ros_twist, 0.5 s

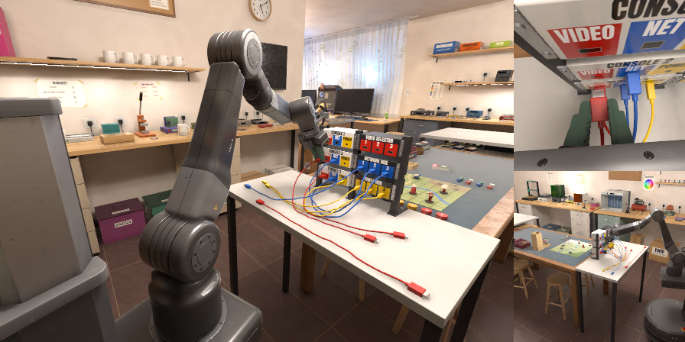R 728 -22 152, 48 -15 -86, -31 -95 0, 19. Base. Camera -196 -368 399, 78 55 -30, 58 -82 0

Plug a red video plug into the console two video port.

twist: {linear: {x: 0.025, y: -0.006, z: -0.003}, angular: {x: 0.00, y: 0.00, z: -0.03}}
gripper: {position: 0.000}
cmd_vel: {linear: {x: 0.000, y: 0.000}, angular: {z: 0.000}}
